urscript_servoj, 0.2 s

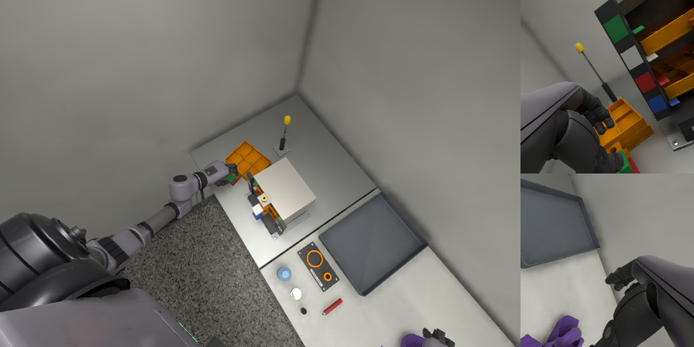R joints -36 30 126 -6 -59 14, 300 -424 260, -4 -39 -92, 100 6 -7, 96, tips 15 -12 123, 26 105 124, 5 106 125, -16 106 122, -40 102 103. L joints -16 18 65 -52 21 67, 386 337 92, 34 -15 -93, -92 15 -36, 34, tips 15 -22 124, 23 -71 125, 5 -71 125, -11 -40 66, -27 -38 59. Torso joints 707. Base. Head 39 69. Camera 203 35 994, 28 23 -93, 63 -78 0
servoj([-0.6235, 0.5205, 2.1911, -0.1049, -1.0328, 0.2434]) # right
rq_move(0) # right
set_thumb([0.015, -0.012, 0.123]) # right
set_index([0.026, 0.105, 0.124]) # right
set_middle([0.005, 0.106, 0.125]) # right
set_ring([-0.016, 0.106, 0.122]) # right
set_little([-0.040, 0.102, 0.103]) # right
servoj([-0.2875, 0.3079, 1.1409, -0.9127, 0.3670, 1.1613]) # left
rq_move(165) # left
set_thumb([0.015, -0.022, 0.124]) # left
set_index([0.023, -0.071, 0.125]) # left
set_middle([0.005, -0.071, 0.125]) # left
set_ring([-0.011, -0.040, 0.066]) # left
set_little([-0.027, -0.038, 0.059]) # left
set_torso([0.707])
set_base([0.000, 0.000, 0.0000])
set_head([0.6825, 1.2000])

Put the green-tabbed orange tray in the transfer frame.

servoj([-0.6235, 0.5217, 2.1910, -0.1046, -1.0333, 0.2442]) # right
servoj([-0.1625, 0.3557, 0.9942, -1.0198, 0.3764, 1.3458]) # left
rq_move(164) # left
set_ring([-0.012, -0.040, 0.066]) # left
set_little([-0.027, -0.037, 0.059]) # left
set_head([0.6804, 1.2000])
